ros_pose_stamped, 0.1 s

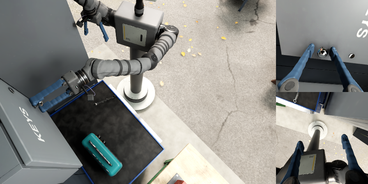R 315 -171 346, 0 0 -100, 0 -100 0, 124. L 846 -93 532, 88 -47 3, -3 2 100, 52. Camera 932 301 1093, -42 -12 -90, -35 94 4
right_pose: {position: {x: 0.3148, y: -0.1713, z: 0.3461}, orientation: {x: 1.000, y: 0.000, z: 0.000, w: 0.000}}
right_gripper: {position: 0.1240}
left_pose: {position: {x: 0.8460, y: -0.0929, z: 0.5317}, orientation: {x: 0.596, y: 0.359, z: 0.368, w: 0.617}}
left_gripper: {position: 0.0517}

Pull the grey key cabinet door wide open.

right_pose: {position: {x: 0.3147, y: -0.1714, z: 0.3461}, orientation: {x: 1.000, y: 0.000, z: 0.000, w: 0.000}}
left_pose: {position: {x: 0.8461, y: -0.0941, z: 0.5327}, orientation: {x: 0.594, y: 0.361, z: 0.371, w: 0.616}}
left_gripper: {position: 0.0117}
